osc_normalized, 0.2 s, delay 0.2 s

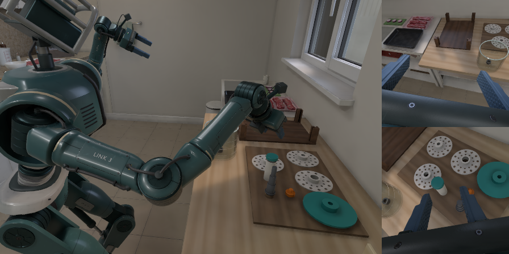R 680 -180 262, 61 34 -71, 48 -88 -1, 46. L 338 385 443, 88 2 -47, -16 -93 -33, 110. Base. Camera 286 -775 590, 20 88 -43, 98 -21 1

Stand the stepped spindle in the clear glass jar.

[0.052, -0.028, -0.163, -0.036, 0.062, -0.200, 0.16, 0.000, 0.000, 0.000, 0.000, 0.000, 0.000, -1.00, 0.000, 0.000, 0.000]
